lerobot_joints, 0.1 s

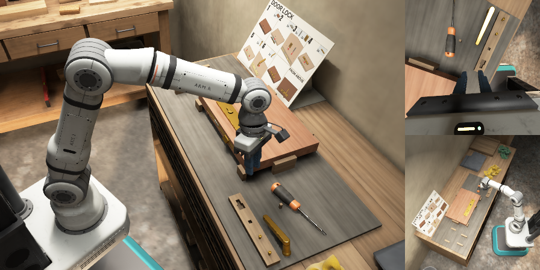R joints 43 16 95 -10 66 47, 418 -381 154, -7 -16 -99, -100 -6 8, 25. Torso joints 368. Camera -129 -703 886, 52 49 -70, 68 -73 0
{"j1.pos": 42.8, "j2.pos": 16.4, "j3.pos": 94.6, "j4.pos": -10.2, "j5.pos": 65.9, "j6.pos": 47.4, "grip.pos": 23, "t1.pos": 367.8}

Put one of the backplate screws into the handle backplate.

{"j1.pos": 50.5, "j2.pos": 18.4, "j3.pos": 93.7, "j4.pos": -6.0, "j5.pos": 64.8, "j6.pos": 32.6, "grip.pos": 23, "t1.pos": 367.8}
